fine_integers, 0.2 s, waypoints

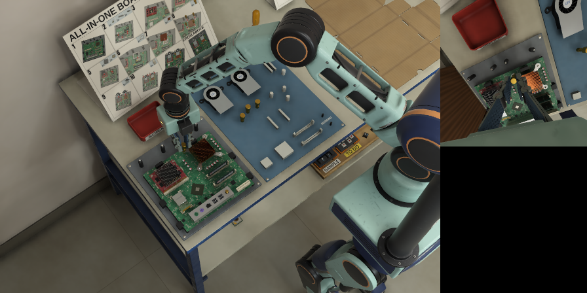R 510 310 72, -1 0 -100, -16 -99 0, 15. Base. Camera -184 678 1521, 38 -27 -88, -61 -80 -2
51017,31004,7197,-31285,2492,159,1461,0,0,0

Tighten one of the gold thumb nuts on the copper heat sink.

51141,30941,7299,-29864,9740,-25,0,10,10,0
